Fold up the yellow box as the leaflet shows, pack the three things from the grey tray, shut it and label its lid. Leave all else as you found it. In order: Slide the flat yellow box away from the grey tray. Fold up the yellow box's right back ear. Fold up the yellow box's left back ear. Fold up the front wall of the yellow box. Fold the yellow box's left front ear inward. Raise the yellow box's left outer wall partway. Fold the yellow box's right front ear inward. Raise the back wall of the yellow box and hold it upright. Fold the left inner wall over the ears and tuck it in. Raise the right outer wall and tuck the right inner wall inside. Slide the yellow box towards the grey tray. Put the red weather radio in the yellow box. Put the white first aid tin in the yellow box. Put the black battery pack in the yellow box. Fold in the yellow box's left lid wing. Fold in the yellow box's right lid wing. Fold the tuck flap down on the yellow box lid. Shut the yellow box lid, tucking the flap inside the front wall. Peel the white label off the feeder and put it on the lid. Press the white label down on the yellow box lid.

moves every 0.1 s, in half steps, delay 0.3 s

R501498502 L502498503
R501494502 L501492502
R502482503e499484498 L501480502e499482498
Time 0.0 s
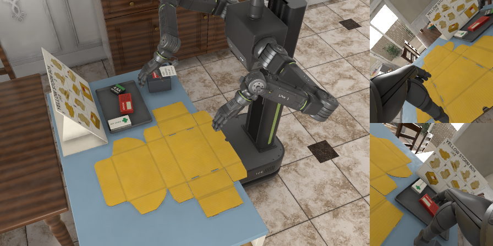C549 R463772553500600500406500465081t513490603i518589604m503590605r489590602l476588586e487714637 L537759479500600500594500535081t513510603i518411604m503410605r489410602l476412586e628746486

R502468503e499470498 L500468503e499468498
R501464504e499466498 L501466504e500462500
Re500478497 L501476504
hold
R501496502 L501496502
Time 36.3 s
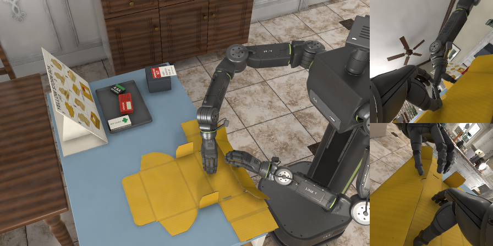C549 R525804466498600503508503400081t513489603i518589604m503591605r490590602l476588586e553740551 L544791457423556531552583479042t513484605i518430606m503430605r490429602l477427592e654794403

Rm504493503 L596478504492526486500t500516488r500493500
L587494481489534483500t504498502r500496500l499495497
Rm503493503 L569504455489538483500t505487508i500499500m500499500
Rm503493503 L555506434489540483500t505484509
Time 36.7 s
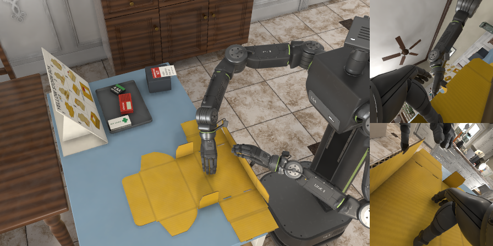C549 R525804466499600503508503400081t513489603i518589604m505590604r490590602l476588586e553740551 L555785459428562532556579474081t506526595i518412604m503412605r489413602l477416588e657789396

L541506423492536486500t503488506
L534504416492534486500e503338455
Rm503493503 L528506415492532486500
L527512411488534484500
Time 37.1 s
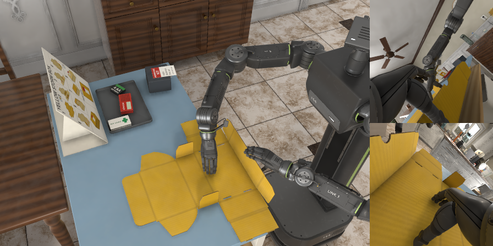C549 R525804466499600503508503400081t513489603i518589604m504590605r490590602l476588586e553740551 L567786453442570542555571456081t512514602i518410604m503410605r489410602l477415587e663767381

L508514415488530484500
Rm503493503 L468510429491520489500
Rm503493503 L432504454
L413498479
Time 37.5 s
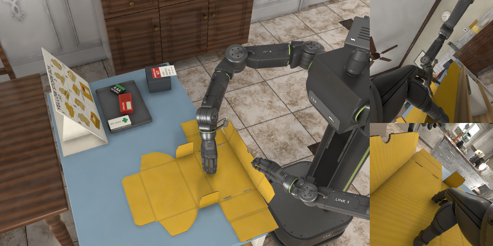C549 R525804466499600503508503400081t513489603i518589604m504590605r490590602l476588586e553740551 L572787439456576548550565443081t512511603i518411604m503410605r489410602l477415587e664744375

Rm503494503 L414492503
L427490526499500498500
L444488548t498498501
Rm502494502 L463484567t498497501
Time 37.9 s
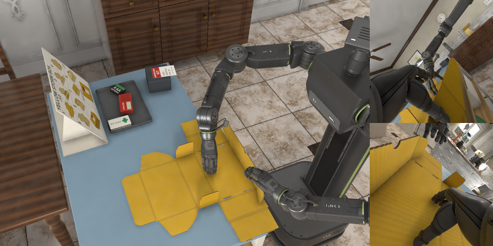C549 R525804466499600503508503400081t513489603i518589604m504589605r490590602l476588586e553740551 L562787431462578549548562438081t514512603i518411604m503410605r489410602l477415587e655739376

L483486576t498495501
L503490579t498495502
L518500572t499495501
L527506565t500496501
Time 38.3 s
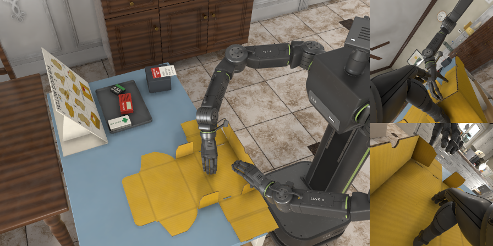C549 R525804466499600503509503400081t513489603i518589604m504589605r490590602l476588586e553740551 L552785439463579549549561438081t513514602i518411604m503410605r489410602l477415587e644739379

L529512554
L527514542t501497501
L523514530
Lt502499501
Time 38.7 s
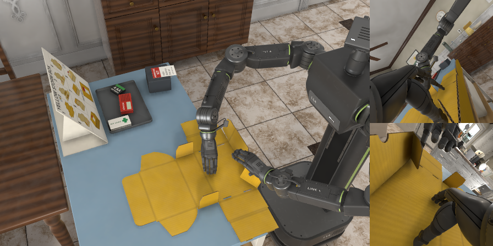C549 R525804466499600503509503400081t513489603i518589604m503590605r490590602l476588586e553740551 L555785451462579548549561438081t511510603i518411604m503410605r489410602l477414587e641740380

L508504507
Lt503500500l500498499
Lt503501499
hold
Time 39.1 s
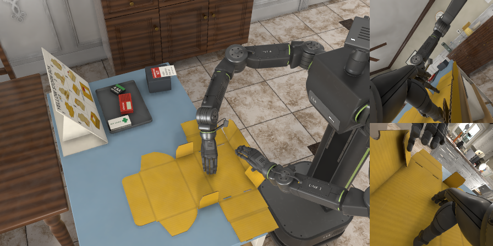C549 R525804466499600503509503400081t513489603i518589604m503590605r490590602l476588586e553740551 L558787456462579548549561438081t511508604i518411604m503410605r489410602l476414587e642742380

Lt502502499
Lt503502499
Lt502500500
hold
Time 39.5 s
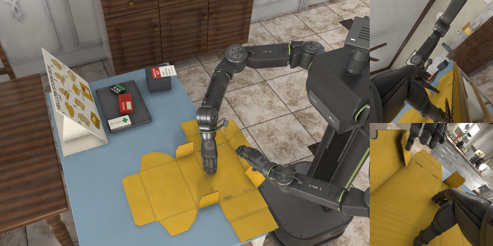C549 R525804466499600503509503400081t513489603i518589604m504590605r490590602l476588586e553740551 L559787456462579549549561438081t513509603i518411604m503410605r489410602l476412586e642742380

Lt501498501
Lt501497501
L499502498t501497501
L498502497t501497501
Lt501499500
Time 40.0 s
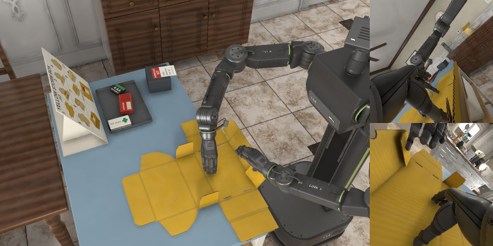C549 R525804466499600503509503400081t513489603i518589604m503590605r490590602l476588586e553740551 L559787456462579549549561438081t514509603i518411604m503410605r489410602l476412586e642742380

Rm502494502
hold
hold
Rm502494503
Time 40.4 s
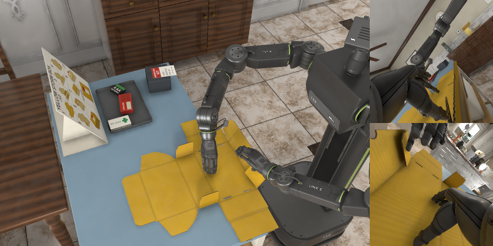C549 R525804466499600503509503400081t513489603i518589604m503590605r490590602l476588586e553740551 L558788455462579549549561438081t514506604i518411604m503410605r489410602l476412586e642742380

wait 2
Lt500499500
Lt500499500
L495492494t499491502i500504501m500505500r500504500l500503502
L479462473500498500500t499487501i500509501m500510500r500510500l500507504
L468436446500496500500t500487501i500512501m500513500r500511500l500509504
L474426417501492502500i500512500m500513500r500511499l501510504
L492438398501486502500t500499500i500511500m500511500r500511500l500509503
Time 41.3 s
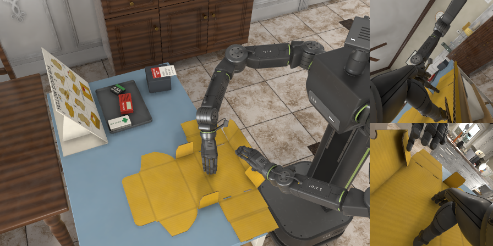C549 R525804466499600503509503400081t513489603i518589604m503590605r490590602l476588586e553740551 L558787455462579549549561438080t513504604i518412605m503411605r489411603l476413586e642742380

L515464385502482503500t500500499i500504500m500505500r500504500
L534490380502480503500t500499500i500503500m500503500r500505500l500504500
L544514380504480505500t500495500i500503500
L548532382504480505500t500501500i500500499r500501500l500499500
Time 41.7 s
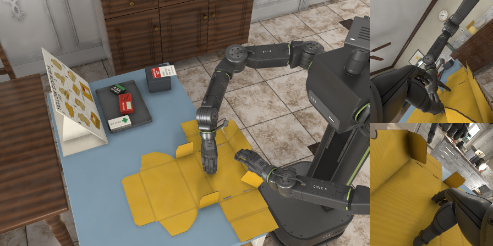C549 R525804466499600503509503400081t513489603i518589604m503590605r490590602l476588586e553740551 L554777443460578547551562440052t513492605i518427605m503427605r490425602l477425591e646734378

L549544386505480504500t500501500i500501500r500501500l500499500
L550552388505480504500t500501500
L548558392504482505500
L548566395504482505500e544516501
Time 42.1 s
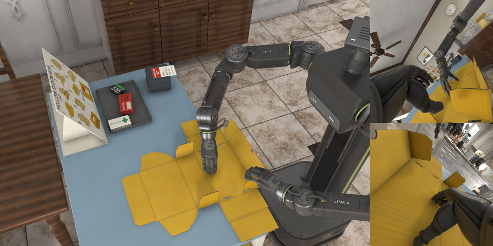C549 R525804466499600503509503400081t513489603i518589604m503590605r490590602l476588586e553740551 L561777423452576544556565448047t513490605i518431605m503430605r490429602l477428592e661736375

L544576403502484503500
L539588417502484503500
L527604444
L511604479501492502500
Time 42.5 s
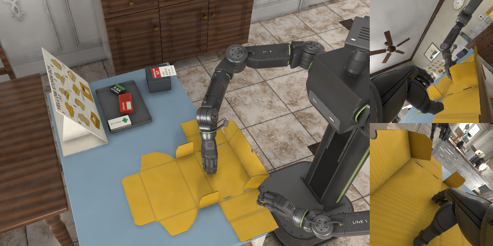C549 R525804466499600503509503400081t513489603i518589604m503590605r490590602l476588586e553740551 L569786404446574540559568456048t513491605i518431605m503430605r490430602l477428592e673741375

L495574519
L484526545
L484462551
L486414544
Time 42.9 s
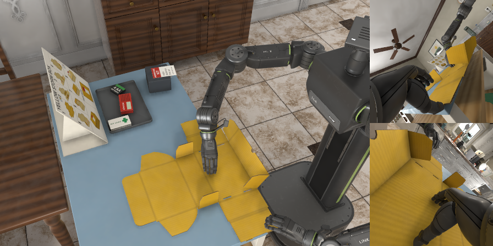C549 R525804466499600503509503400081t513489603i518589604m503589605r490590602l476588586e553740551 L575802393441572538561570462048t513491605i518431605m503430605r490430602l477428592e672745375

L485384542
L480378553
L475384570499500498500
L468394586498500497500
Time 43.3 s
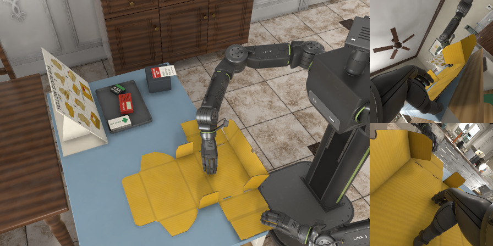C549 R525804466499600503509503400081t513489603i518589604m503589605r490590602l476588586e553740551 L572801399441572537561569462049t512492605i518431605m503430605r490430602l477428592e672745375

Rm503495502 L464408601
L458422613498502497500t501498500
L456440623498502497500
L454460627496500495500t502498500
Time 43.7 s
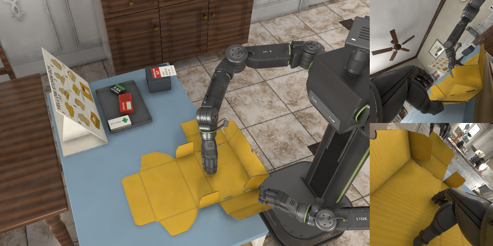C549 R525804466499600503509503400081t513489603i518589604m503589605r490590602l476588586e553740551 L568781410442573536562568462049t512492605i518431605m503430605r490430602l477428592e675740375

L455480628496500495500t502498500
Rm503495503 L459502620t502498500
L466526603499500498500
Rm502495503 L474538578
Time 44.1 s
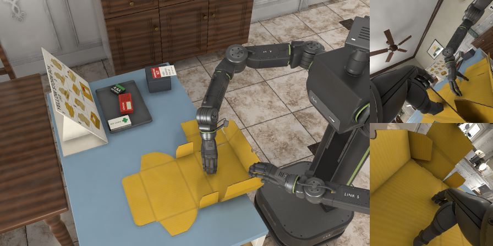C549 R525804466499600503509503400081t513489603i518589604m503589605r490590602l476588586e553740551 L561770429444575535564566460049t512492605i518431605m503430605r490430602l477428592e665736375

L484532545t502498500
Lt502499500
hold
L498504501
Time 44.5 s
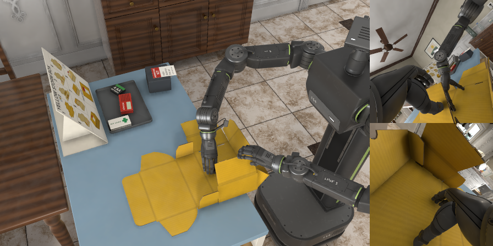C549 R525804466499600503509503400081t513489603i518589604m504590605r490590602l476588586e553740551 L554772447446577534565564459047t512490604i518431605m503430605r490430602l477428592e650741377

hold
Lt502501500
hold
Lt501502500
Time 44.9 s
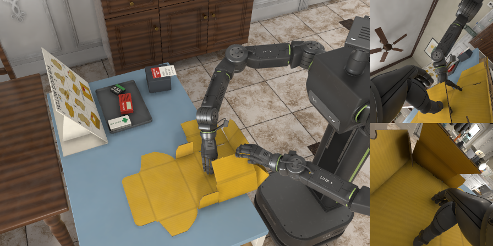C549 R525804466499600503509503400081t513489603i518589604m503590605r490590602l476588586e553740551 L554774450445577534565564459046t513489604i518431605m503430605r490430602l477428592e648743378

hold
Lt501503500
hold
hold
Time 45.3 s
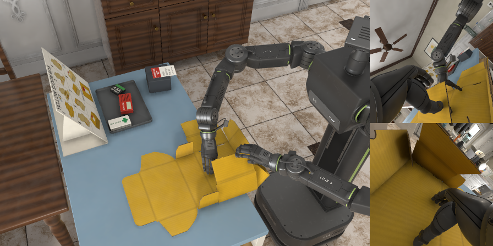C549 R525804466499600503509503400081t513489603i518589604m503590605r490590602l476588586e553740551 L554774450445577534565564459046t513489604i518431605m503430605r490430602l477428592e648743378

Lt501504501
hold
Rm503495502
Le503512500
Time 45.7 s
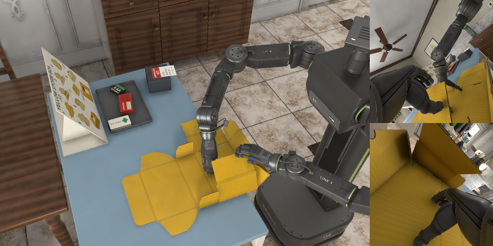C549 R525804466499600503509503400081t513489603i518589604m503590605r490590602l476588586e553740551 L554774450445577534565564459047t513489604i518431605m503430605r490430602l477428592e648743378

Lt501503500e504524502
Le505534504
Le508542504
Rm502495502 Le511554507
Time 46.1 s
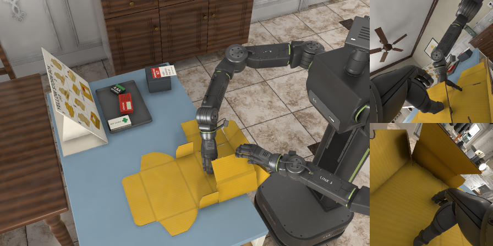C549 R525804466499600503509503400081t513489603i518589604m503590605r490590602l476588586e553740551 L554774450445577534565564459048t513491605i518431605m503430605r490430602l477428592e648744378

Le510558510
Le511564511
R506516505t500506501i500495501m501494501r500498500l500498501 L500500497t501505499i500497500m500497500r500497500l500497500e513560513
R509480511509502498500m500493500r500495500l500497502 L511482471498500497500t501512499i500491500m500492500r500491500l500493498e528514496
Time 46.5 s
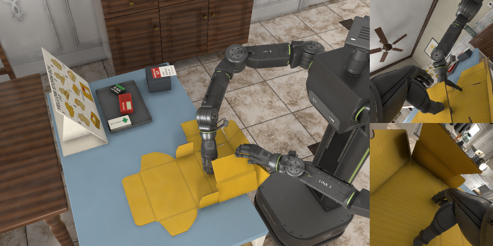C549 R525804466499600503509503400081t513489603i518589604m503590605r490590602l476588586e553740551 L554774450445577534565564459049t513492605i518431605m503430605r490430602l477428592e649750378

R510434520509504498500t500507502i500494502m500497501r500494500l500496502 L525458438497498492500t501519498i500486500m500487500r500488500l500490496
R513394536507512499500t499501500i500498500m501494501 L540440411492496486500t502522496i500486499m500484500r500483500l500488495
R519378554504518499500e511418563 L551436405489494483500t501518495i500491499m500488500r500488500l500491496
R523394578504528499500i500501500m500498500e520420585 L559442426486494475500t501509497i500494499
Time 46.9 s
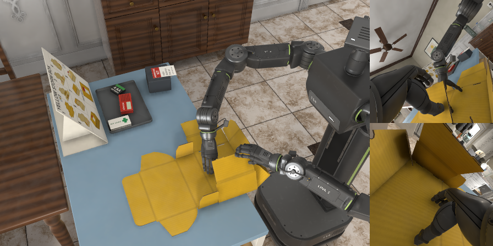C549 R525804466499600504509504400081t513494604i518585605m503590604r490588603l476586587e553740551 L554774449446577534565564459056t512495604i518427606m503427605r490427602l477424591e652758380

R523416601503536498500t500499500e531426602 L560456456481492469500t499497501l500498499
R526446619503542498500e541446618 L537478502479492463500t499493503
R532470630502546499500e550462623 L508500539477492460500t499493503
R540488633502546499500 L476520567478492459500
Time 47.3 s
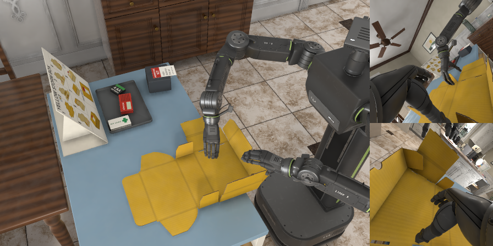C549 R528786474500600507499507400076t512495604i518583605m504584605r490584602l476583588e555727561 L561764434453584528572555458081t514518600i518412605m503411605r489410602l477413586e664744375

R546496634502546499500 L454532578478494459500
R553500631503544498500 L439542585479494460500
R561504628502542499500 L430552587479496463500
R569514621502538499500 L430566582481496466500
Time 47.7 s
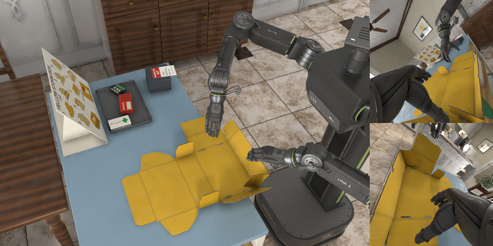C549 R532779495501600507474508404077t512495605i518584606m503584605r490584602l476583588e563719582 L565763436472595515584532456081t513511603i518411604m503410605r490410602l476412586e657741376

R577524612500534497500 L435580576482496471500e376506575
R585542591500528497500 L445596560486496478500e407520567
R592558563502522499500 L457610543489498486500
R586568510 L468622524494498492500
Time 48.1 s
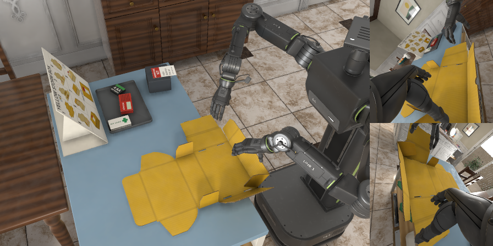C549 R541780517503600507451508413077t512495605i518584606m503584605r490584602l476583588e576723603 L554772450495600504590507456081t513511603i518411604m503411605r490410602l476412586e630741385

R575566460e467510480 L479624512
R550546446 L488602504
L494574499
R510506487 L500550500
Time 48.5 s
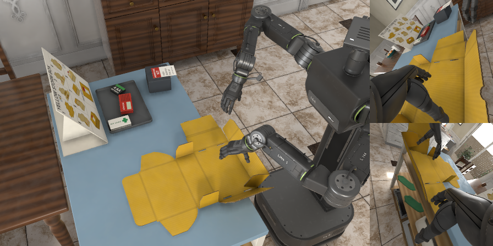C549 R555789529505600507439508421077t512495605i518584606m503584605r490584602l476583588e590734616 L546789458507600497590493458081t513510603i518411604m503410605r490410602l476412586e617746395

R502500496 L504536502
R470500488 L506526501
R432502471
R412496462
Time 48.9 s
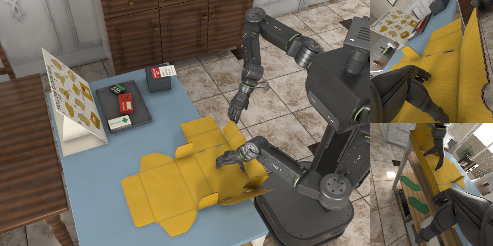C549 R561795522505600507439509421076t512495605i518584606m503584605r490584602l476583588e583733611 L544804459507600497590492458081t513510603i518411604m503411605r490410602l476412586e616753397

R417488461 Lm502501502
R427484458 Lm502500503
R436486451e453476443
R453488440
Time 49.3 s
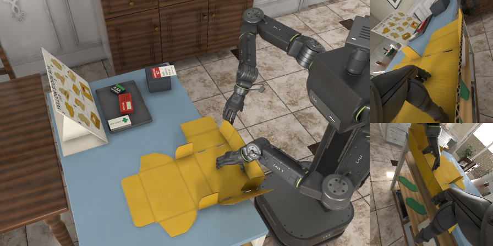C549 R553795519506600507439509421076t512495605i518584606m503583605r490584602l476583588e577731606 L544805459503600497591496458081t513510603i518411604m502410603r490410602l476412586e617754397

R473488432 Lm502499503
R499486430m500502500
R523486432
R543488439
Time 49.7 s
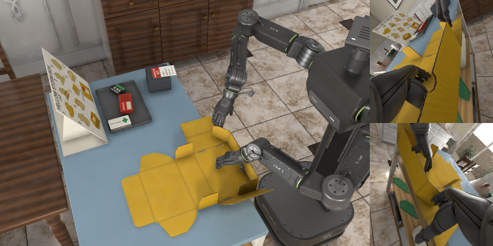C549 R542793511506600507439509421076t512495605i518584606m503583606r490584602l476583588e570727597 L544805459503600498591497458081t513510603i518411604m503411604r490410602l476412586e617755397

R555494450
R557502463i501502499m500499500e484494467
R558510473e487496470 Lm502498502
R555516483
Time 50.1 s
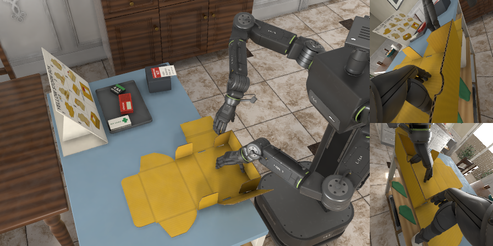C549 R544790499505600507439509421076t512495605i517582606m503584606r490584602l476583588e564725587 L544805459502600498591497458081t513510603i518411604m503411605r490410602l476412586e617755397

R551518494
R536514500i502501500
R518508501
hold
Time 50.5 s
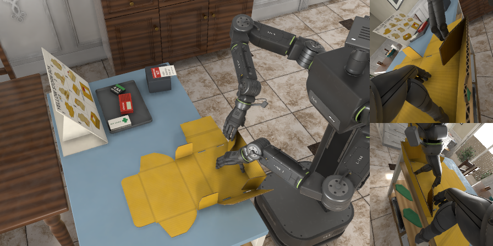C549 R554791494505600507439509421076t512495605i517584605m503584606r490584602l476583588e561725582 L544805459502600498591497458081t513511603i518411604m503411605r490410602l476412586e617755397

R499502498i501499500 Lm501498502
R487510487
R474518472i500499500 Lm501497501
R457518467
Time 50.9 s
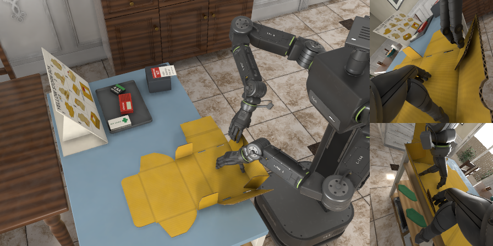C549 R559793494505600507439509421077t512495605i518585605m503583606r490584602l476583588e561726581 L544805459502600498591497458081t513511603i518411604m504411605r490410602l476412586e617755397

R444510470i500499501
R439502477
R438498479e493492478
R455498484i500499500
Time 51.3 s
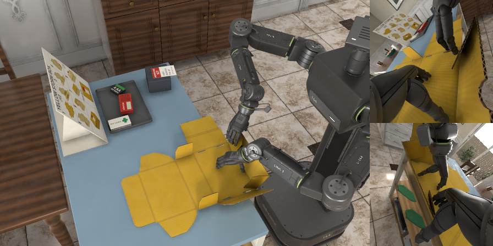C549 R555795490505600507439509421076t512495605i518584605m503583606r490584602l476583588e559727577 L544805459502600498591497458081t513511603i518411604m503411606r490410602l476412586e617755397

R474500492
Rt500502500
hold
Rt499502500
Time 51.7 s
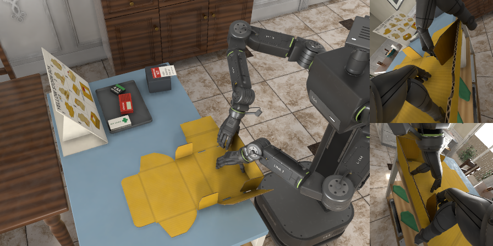C549 R546795486506600507439509421077t513494604i518583606m503583606r490584602l476583588e558726573 L544805459502600498591497458081t513511603i518411604m503410605r490410602l476412586e617754397

Ri500501500
hold
Rt499500500
Lm501497500
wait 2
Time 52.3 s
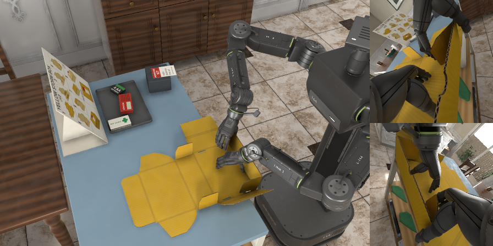C549 R545795486505600507439509421076t513495604i518584606m503583606r490584602l476583588e558726573 L544805459502600498591497458081t513511603i518411604m503410605r490410602l476412586e617754397

R498502501
hold
Lm502497502
Rt499500500
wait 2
R497456502498496501500t500501500i500495500m500496500r500496500l501485504 Lm501497502
R492414503497490502500i500490500m500490500r500490500l501480504
R477394503495478509500i500489500m500489500r500489500l501482502
R458408502493466513500i500490499m500489499r500489500l500495500
R439434499492460516500i500489500m500488500r500489500l500497500
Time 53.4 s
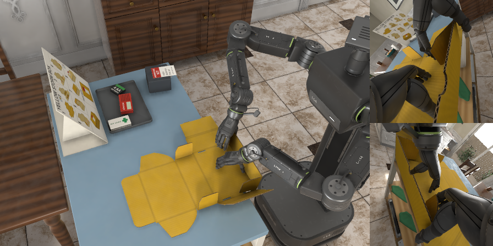C549 R545794486505600507439509421075t512495604i518583606m503583606r490583602l476580589e558726573 L544805459502600498591497458081t513511603i518411604m504410605r490410602l476412586e617754397

R429456499493456518500i500488500m500488500r500488500e506494511
R425472498495456519500t500510501i500497500m500499500r500496500l500502500
R426484496496456521500t501526500i500492499m500498499r500497500l500501500
R427492493496458521500t500504500i500497500m500497500r500497500l500499500
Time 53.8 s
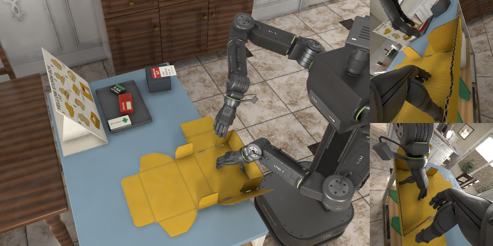C549 R539778486498600504453502412060t512496604i518569605m503568605r490569603l477564592e560720578 L544805459502600498591497458081t513511603i518411604m503410606r490410602l476412586e617754397

R425500492496458521500t500502499l500497500
R424506490496458524500t500501499 Lm502497500
R425512488497458525500t500511499
R425520485499458528500t500507499i500497499m500498499
